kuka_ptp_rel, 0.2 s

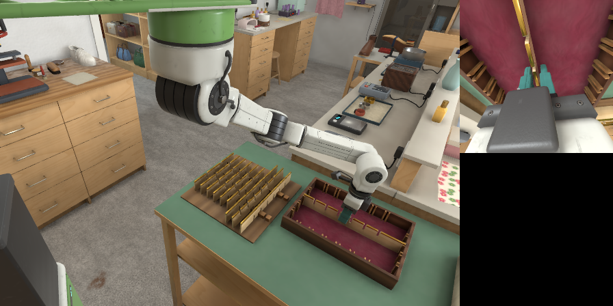R joints -31 55 86 64 -54 -82 29, 842 -71 866, -4 8 -100, -90 -43 0, 18. Torso joints 590. Base. Camera 151 -481 1616, 39 71 -59, 89 -45 4

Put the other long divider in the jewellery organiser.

PTP_REL {A1 -1.24, A2 2.50, A3 0.43, A4 4.04, A5 -2.03, A6 -2.84, A7 -1.88}
SET_torso({t1 -1.4})
